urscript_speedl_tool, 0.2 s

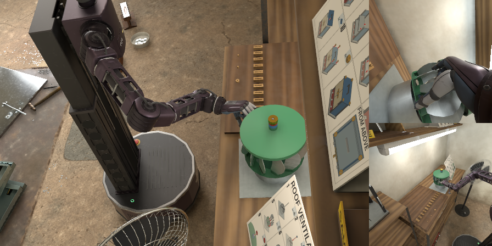R 26 1226 954, 55 64 -54, 79 -60 10, 61, tips 13 -11 103, 13 88 104, 6 37 63, -8 34 56, -18 32 50. Base. Camera 1356, -14 77 62, 98 18 0

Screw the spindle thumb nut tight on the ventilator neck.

speedl(in_tool([-0.016, -0.021, -0.011, -0.09, 0.11, 0.03]), a=5)
rq_move(64)
set_thumb([0.000, 0.000, 0.000])
set_index([0.000, 0.000, 0.000])
set_middle([0.000, 0.000, 0.000])
set_ring([0.000, 0.000, 0.000])
set_little([0.000, 0.000, 0.000])
set_base([0.000, 0.000, 0.00])
